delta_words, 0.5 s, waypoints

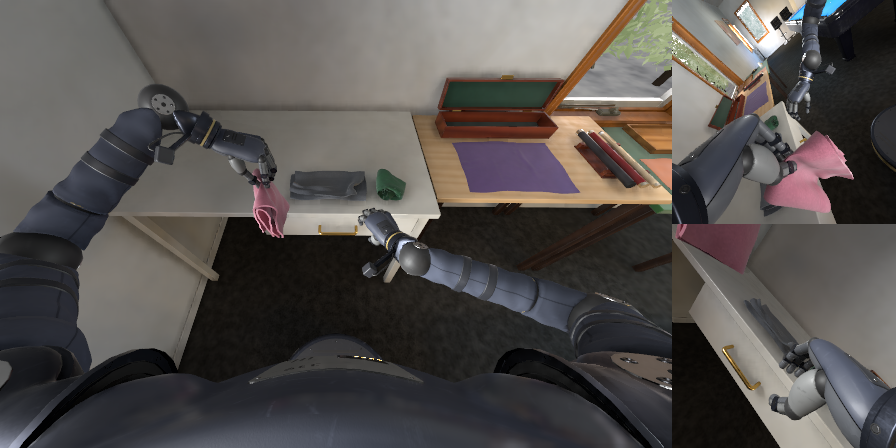R 97 594 361, -12 91 39, -42 -40 81, 42, tips 15 18 124, 21 75 125, 4 75 125, -13 76 122, -28 78 109. L -173 400 380, 14 99 0, -99 14 -3, 4, tips 17 -32 125, 20 -51 126, 3 -50 126, -13 -47 121, -28 -49 109. Base. Head 0 57. Camera 1437, 0 84 54, 100 0 0

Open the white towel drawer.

R left 101 down 99 away 24 tipaway 19 cw 25 tipleft 8 close 1t500500500i500499500l500500500 L right 0 close 4t500478493i499513495m501506496r500500500l500499500 B500500500
